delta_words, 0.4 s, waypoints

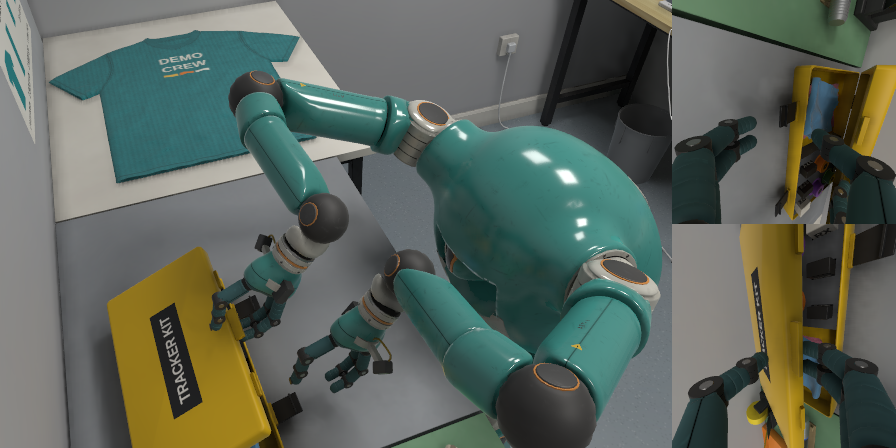R -162 761 557, -62 75 -24, 70 66 28, 34, tips 0 -26 146, 12 25 147, -12 25 147. L -30 826 504, -57 79 -23, -72 -62 -31, 60, tips 0 39 145, 12 -38 147, -12 -38 147. Base. Camera 1689, 0 70 72, 100 0 0

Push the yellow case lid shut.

R right 11 down 30 away 4 tipnear 1 tipleft 2 open 1t500500500i500500500m500500500 L right 0 open 1t500500500i500500500m500500500 B500500500
